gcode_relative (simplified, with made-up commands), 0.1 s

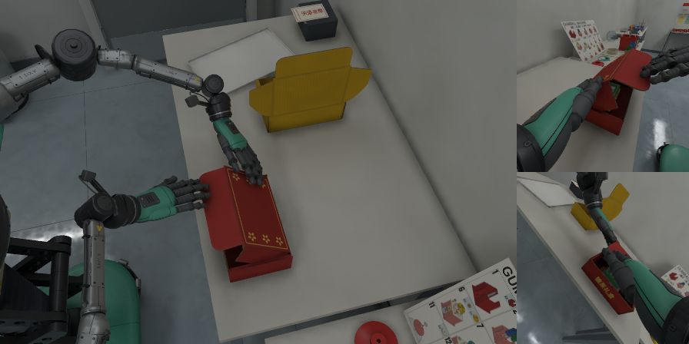R 454 42 923, 13 5 -99, 89 43 14, 30, tips 56 104 74, 27 144 97, 5 154 100, -18 145 98, -40 123 85. L 594 162 880, -39 -48 -78, -72 69 -6, 30, tips 55 -104 74, 27 -144 97, 4 -154 101, -18 -145 97, -40 -123 85. Base. Camera 576 -465 1842, 10 53 -84, 98 -18 0

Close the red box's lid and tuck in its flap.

T1 G91 G1 X2.5 Y-0.8 Z-11.0 A0.0 B0.0 C0.0 S30.4
T1 M100 (middle) 0.1 -0.4 1.2
T2 G91 G1 X-0.2 Y0.8 Z-1.7 A0.4 B-0.5 C0.1 S29.9
